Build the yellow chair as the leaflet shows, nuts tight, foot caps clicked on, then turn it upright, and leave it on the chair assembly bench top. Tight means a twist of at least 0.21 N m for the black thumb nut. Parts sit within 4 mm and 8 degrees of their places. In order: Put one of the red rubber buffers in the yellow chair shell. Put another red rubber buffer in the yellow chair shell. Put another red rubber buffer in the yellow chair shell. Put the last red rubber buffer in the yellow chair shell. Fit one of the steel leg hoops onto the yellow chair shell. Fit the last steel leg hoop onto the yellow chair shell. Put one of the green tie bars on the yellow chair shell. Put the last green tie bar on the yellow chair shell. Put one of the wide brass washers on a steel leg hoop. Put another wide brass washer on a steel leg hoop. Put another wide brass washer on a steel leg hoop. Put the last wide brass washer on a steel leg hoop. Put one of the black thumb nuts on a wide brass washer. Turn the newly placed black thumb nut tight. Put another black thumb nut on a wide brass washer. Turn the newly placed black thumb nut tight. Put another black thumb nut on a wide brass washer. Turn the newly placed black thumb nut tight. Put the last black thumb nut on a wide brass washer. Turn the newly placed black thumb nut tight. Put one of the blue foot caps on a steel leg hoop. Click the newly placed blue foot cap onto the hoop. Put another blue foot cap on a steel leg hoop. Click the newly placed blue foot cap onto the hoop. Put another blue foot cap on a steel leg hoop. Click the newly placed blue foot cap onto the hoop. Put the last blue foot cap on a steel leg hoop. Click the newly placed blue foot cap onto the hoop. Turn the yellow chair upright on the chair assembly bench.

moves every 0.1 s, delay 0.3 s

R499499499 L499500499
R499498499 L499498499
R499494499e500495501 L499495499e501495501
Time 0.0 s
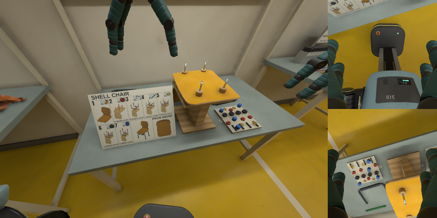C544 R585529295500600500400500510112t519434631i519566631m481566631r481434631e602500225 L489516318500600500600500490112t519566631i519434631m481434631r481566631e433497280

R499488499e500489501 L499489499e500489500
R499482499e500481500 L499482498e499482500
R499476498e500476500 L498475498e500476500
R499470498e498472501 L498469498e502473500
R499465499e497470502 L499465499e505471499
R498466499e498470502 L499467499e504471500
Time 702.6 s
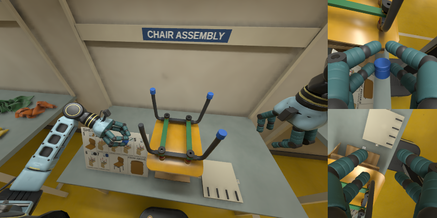C544 R583571295507600502521500402037t519473631i519527631m481526631r481473631e625540237 L458604313583550475486476404004t518511629i519491628m481482631r481518631e395600257

L520425486506506474500t500507503
L522431485505506476500t500502500i500496501m500508497r500492497
L527447485503505480500t500494497i500508496m500516494r500484494
L531465485502504486500t500489496i500516493m500522491r500478491
L532482486r500478491
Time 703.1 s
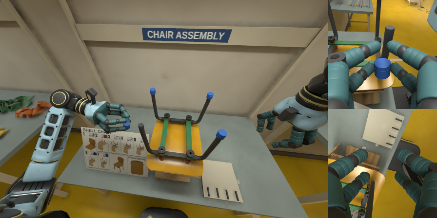C544 R583571295507600502521500402037t519473631i519527631m481526631r481473631e625540237 L465570312594520473475492404010t518514630i519488629m481482631r481519631e401602264

L527492489t500496499i500507497
L518498493t500501500i500501500m500515494r500484494
Lt500506502i500491503m500505498r500494498
Lt500507503i500489504m500503499r500497499
R499500499 Lt500503502i500495502m500508498r500492498
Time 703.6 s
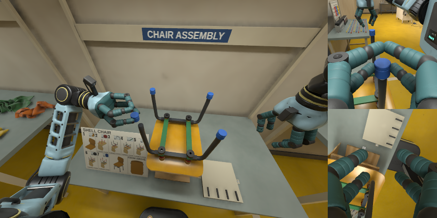C544 R583571295507600502521500402037t519473631i519527631m481526631r481473631e624540237 L477556306595504469469500405000t518508627i519496626m481483630r481518631e407605269

Lt500495498i500507497m500516494r500484494
Lt500490495i500515493m500522491r500478491
Lt500492496i500512494m500521491r500479491
L499499498t500497499i500505498m500519492r500481492
L499499497t500504502i500495503m500509497r500491497
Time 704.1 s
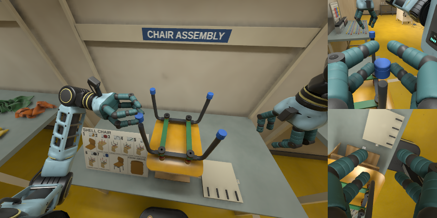C544 R583571295507600502521500402037t519473631i519527631m481526631r481473631e624540237 L479556306595503469469500405006t518512629i519490628m481482631r481518631e408605269

Lt500508503i500489504m500503499r500497499
Lt500506502i500491503m500504499r500496499
Lt500499499i500500499m500511496r500488496
Lt500492497i500511495m500519493r500481492
Lt500490496i500515494m500522491r500478491
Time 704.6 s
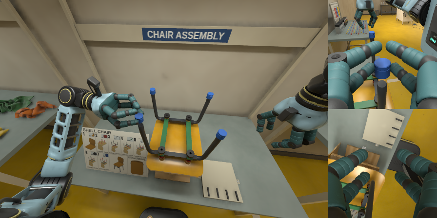C544 R583571295507600502521500402037t519473631i519527631m481526631r481473631e624540237 L479556305595503469469500405007t518513629i519490628m481482631r481519631e408605269

Li500511495
L499502499500500499500t500497499i500505498m500520492r500480492
L499507499500500498500t500503501i500495502m500510496r500490496
L498510500t500508503i500488504m500503499r500497499
L498512500500500498500i500490504
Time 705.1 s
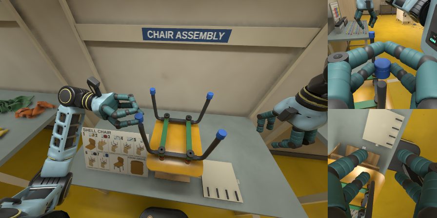C544 R583571295507600502521500402037t519473631i519527631m481526631r481473631e624540237 L479556305595503469469500405000t518508627i519496626m481483630r481518631e408605269

L498510500t500502501i500497501m500508498r500491498
L499508499t500493497i500509496m500516494r500483494
L499507499500500499500t500489495i500516492m500522490r500478490
L500506499
L500506499t500497498i500506497m500520491r500480491
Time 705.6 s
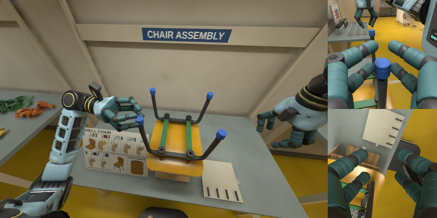C544 R583571295507600502521500402037t519473631i519527631m481526631r481473631e624540237 L478560306595501469469501405010t518514630i519488629m481482631r481518631e409607266

L500505499t500504502i500496503m500510497r500490497
L499506499t500508503i500489504m500503499r500497499
L499507499t500507503i500490504
L499508499t500501501i500498501m500509497r500491497
L499508498t500493497i500510496m500517493r500482493
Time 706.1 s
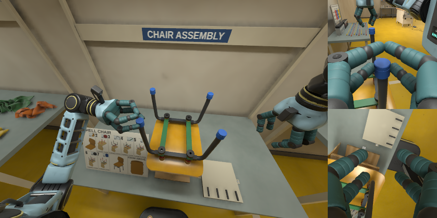C544 R583571295507600502521500402037t519473631i519527631m481526631r481473631e624540237 L479562306595500469469501405000t518510628i519494627m481482631r481518631e409608264

L500506498t500489496i500516493m500522491r500478491
Li500512494
Lt500496498i500506497m500520491r500480491
L499500499t500503501i500496501m500510496r500489496
L499500499t500508503i500489504m500503499r500497499
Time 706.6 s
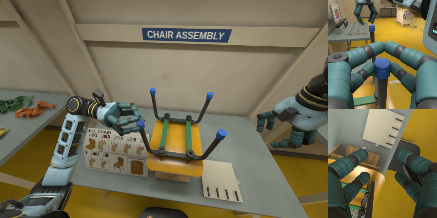C544 R583571295507600502521500402037t519473631i519527631m481526631r481473631e624540237 L479565306595500469469501405000t518508627i519496626m481483630r481518631e409609262

hold
Lt500501500i500498501m500509497r500491497
Lt500497499i500503499m500511497r500489497
Lt500502500i500498500m500504498r500496498
Lt500512502i500487502m500494500r500506500
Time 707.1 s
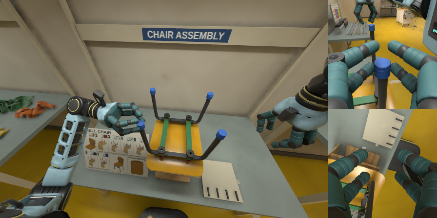C544 R583571295507600502521500402037t519473631i519527631m481526631r481473631e624540237 L479565306595500469469501405011t518515630i519487629m481482630r481519631e409609262

Lt500517502i500481503m500488501r500511500
Lm500488501r500512501
Lm500492501r500508501
Lm500497500r500503500
hold
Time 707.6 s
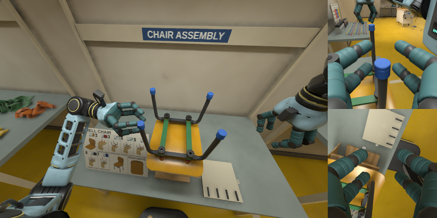C544 R583571295507600502521500402037t519473631i519527631m481526631r481473631e624540237 L479565306595500469469501405034t518526631i519476631m481475631r481525631e409609262

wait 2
L491499501
L482499504
L471498508
L464498510
L459497511500500500500
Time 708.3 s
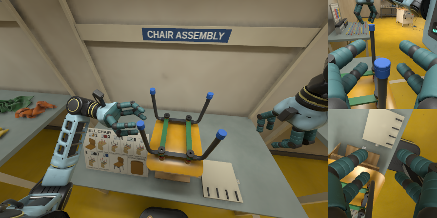C544 R583571295507600502521500402037t519473631i519527631m481526631r481473631e624540237 L478565306595500469469501405043t518530631i519471631m481470631r481530631e409609262

L458497511
L462497511
L468497509
L479498505
hold
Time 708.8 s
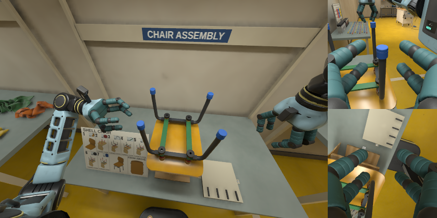C544 R583571295507600502521500402037t519473631i519527631m481526631r481473631e625540237 L463565311595500469469501405043t518530631i519471631m481470631r481530631e405606263

hold
L499499499
hold
hold
L501500500
L505501506499497502500
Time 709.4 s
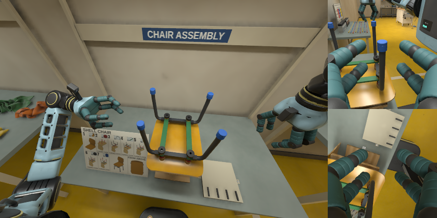C544 R583571295507600502521500402037t519473631i519527631m481526631r481473631e625540237 L457564313595500469469501405043t518530631i519471631m481470631r481530631e403604264

L514504516498492505500
L524509531497486510500
L534516547498479514500
L539522564500471518500e495487516
L540528578505463521500e492482518
L534530589513457524500e489478518
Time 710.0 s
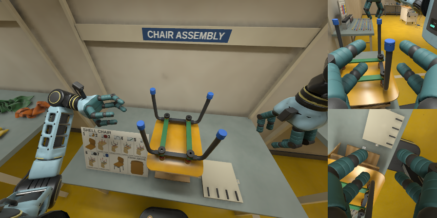C544 R583571295507600502521500402037t519473631i519527631m481526631r481473631e625540237 L460565317597504475475498403043t518530631i519471631m481470631r481530631e403603266

L524527595523454524500e488476518
L512516596535454524500e487473518
L504500590548459523500e486471517
L501481575559467522500e485469515
L503466553565477519500e485470511
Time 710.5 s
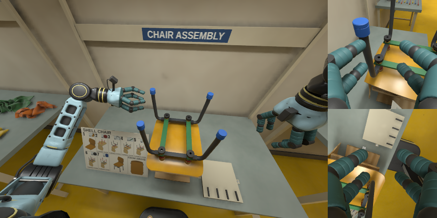C544 R583571295507600502521500402037t519473631i519527631m481526631r481473631e624540237 L476576348593531521520505402043t518530631i519470631m481470631r481530631e401596274

L504463529565488514500e485476504
L500477510561499514500e483478498
L492502496553508518500e481477494
L484529486544516525500e478474491
L479551476533522531500e478473489
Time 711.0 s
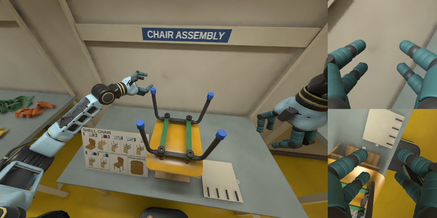C544 R583571295507600502521500402037t519473631i519527631m481526631r481473631e624540237 L477571379565513575545573448043t518530631i519470631m481470631r481530631e395585280

L475565467523525533500
L471571462513526533500
L469568462505523529500
L470558466500519524500
L476543475498514518500
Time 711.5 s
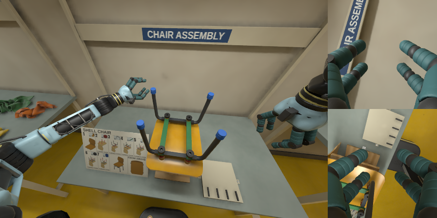C544 R583571295507600502521500402037t519473631i519527631m481526631r481473631e625540237 L472579374578493562513599496043t518530631i519470631m481470631r481530631e387575276

L485526484
hold
hold
L499501498
hold
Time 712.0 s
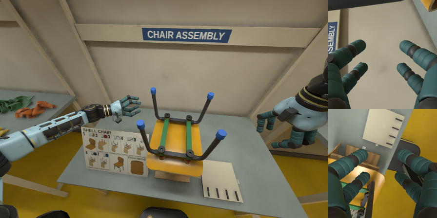C544 R583571295507600502521500402037t519473631i519527631m481526631r481473631e625540237 L463600363589515542483599501043t518530631i519470631m481470631r481530631e383569273

hold
R492493499500498499500 L505502494500508500500t500499500i500501500m500501500r500499500
R482486500501496497500 L511505489500515500500t500496499i500507499m500507499r500493499
R468476501502493494500 L518509483500524500500t500495500i500505500m500505500r500495500
R457469503502491492500 L522512479500529500500t500490500i500505500m500505500r500495500
R448466503503488491500 L525513477500532500500t500496500i500505500m500504500r500496500
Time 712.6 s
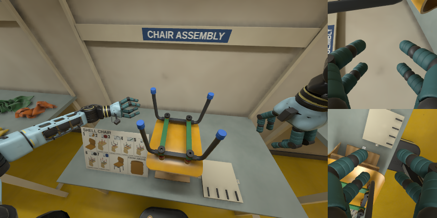C544 R583571295507600502521500402037t519473631i519527631m481526631r481473631e624540237 L462602361590518539480598501043t518530631i519470631m481470631r481530631e383569273

R441468504502487492500 L526515476500533501500t500496500i500505500m500504500r500496500
R434475504502485494500e461456542 L525520478500531501500t500496500i500505500m500505500r500496500
R428483505502484496500e455459542 L522526480500527501500i500505500m500504500r500496500
R424490506502483498500e450464540 L516531486500519500500t500496500m500504500r500496500
R422495506501482499500e446470540 L509534491500511500500m500503500r500496500
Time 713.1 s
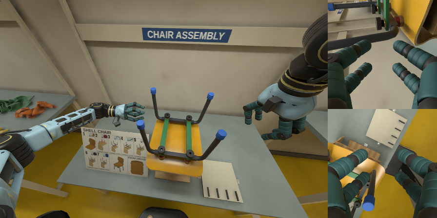C544 R570561296516599505532500405037t519473631i519527631m481526631r481473631e617527250 L469606354598517508482598507028t518522631i519478631m481477631r481523631e391573283

R422498506501482500500e443476538 L504535495500505500500t500496499i500506498m500506499r500495499
R422499507501482500500e441481535 L502535497t500500501i500501500m500502500r500498500
R424500507501483501500e440486531 L501533498t500497499i500506498m500505498r500495498
R426501509500485501500e439490527 L501529498t500501501i500498501m500499501r500501501
R430502509500486502500 L501520498t500501500r500501501
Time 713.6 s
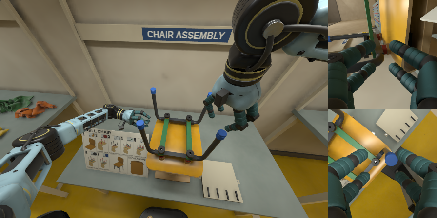C544 R538555300520597512554499416037t519473631i519527631m481526631r481473631e598512266 L476619347596517478485598512015t518516631i519484631m481483631r481517630e405579291

R432503511499488502500 L501511498
R434503511499488503500
R436503511500489503500
R443505509500491503500
R451507507500493502500t500501500i500498500m500498500r500501500
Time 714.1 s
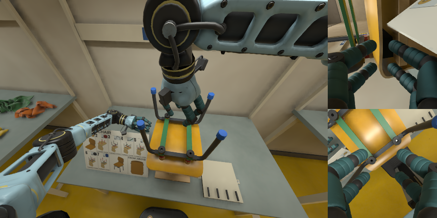C544 R510555304518597515570498428037t519473631i519527631m481526631r481473631e574508277 L477629347596517478485598512015t518516631i519484631m481484631r481516631e412584292

R462509505i500499500m500499500
R471509503
R482507502
R491504500
hold
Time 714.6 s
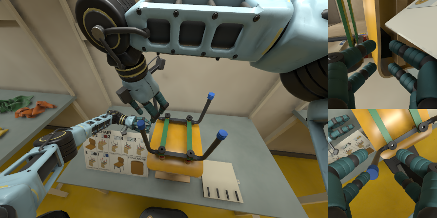C544 R488557308514598515578498437035t519474631i519526631m481526631r481474631e554510281 L477630347596518478485598512016t518516631i519484631m481484631r481516631e412584292

hold
hold
hold
hold
R502499499
R503499498 L502498498
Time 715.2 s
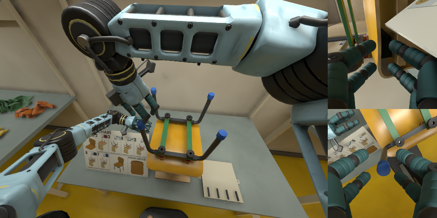C544 R482559309514598516578499437035t519474631i519526631m481526631r481474631e549511282 L477630347596518478485598512016t518516631i519484631m481484631r481516631e412584292

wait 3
L501499499
R501500499
L502499499
L508499498
L515499496
L520499495
L521498495
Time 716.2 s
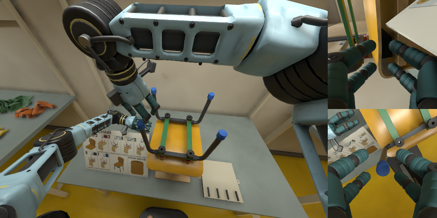C544 R483559309514598516578499437035t519474631i519526631m481526631r481474631e550511282 L477629347596518478485598512016t518516631i519484631m481484631r481516631e412584292

L520497496
L518496496
L516496496
L514496496
L510497497
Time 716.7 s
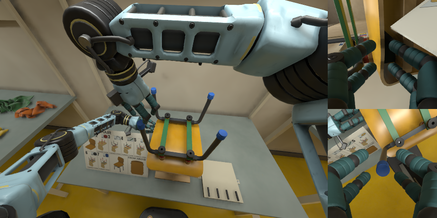C544 R483559309514598516578499437035t519474631i519526631m481526631r481474631e550511282 L483629346596518478485598512016t518516631i519484631m481484631r481516631e412584292

hold
hold
hold
hold
L501500499t500495500i500505500m500506500r500495500
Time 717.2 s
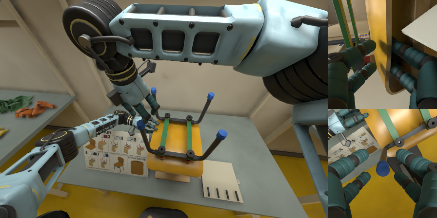C544 R483559309514598516578499437035t519474631i519526631m481526631r481474631e550511282 L488628345596518478485598512016t518516631i519484631m481484631r481516631e412584292

L501501499
Lt500495500i500505500m500506500r500495500
L502500498t500501500i500505500m500506500r500501500
Li500505500m500506500
Li500505500m500501500
Lt500493497i500508496m500509495r500489496
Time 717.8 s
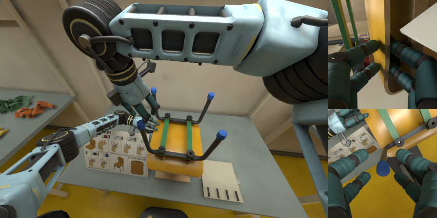C544 R483559309514598516578499437035t519474631i519526631m481526631r481474631e550511282 L488629345596518478485598512007t518512631i519489631m481490631r481513631e413584292

Lt500482492i500523486m500524485r500473487
Lt500474486i500535474m500536473r500462475
Lt500474484i500537470m500537470r500461471
R504500497 Li500536471
R508500493 Lm500536471
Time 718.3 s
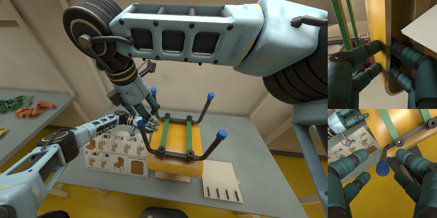C544 R483559309513598516578499437035t519474631i519526631m481526631r481474631e550511282 L488629345596517478485598512001t518510630i519493630m481494630r481511631e413584293

R513500491 Li500535472
R516499489
R515501490
R511503492
R507506494
R503508496
